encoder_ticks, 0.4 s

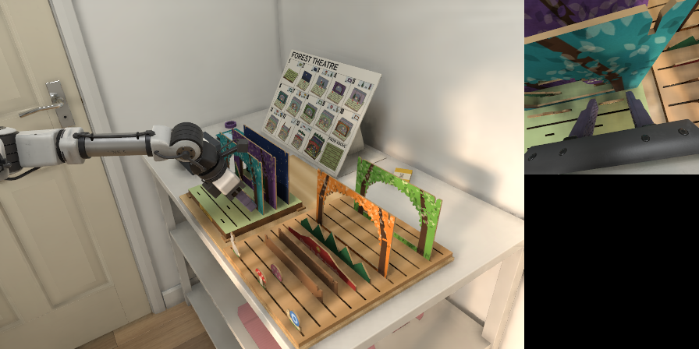R joints -90 79 101 113 -61 -57 -30, 729 234 55, 51 0 -86, 1 -100 0, 48. Torso joints 683. Base. Camera 408 -507 591, 39 77 -50, 86 -50 -9
1029,2952,3193,3331,1352,1394,1703,48,683,0,0,2048

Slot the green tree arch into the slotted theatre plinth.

1020,2957,3187,3342,1345,1389,1703,43,683,0,0,2048
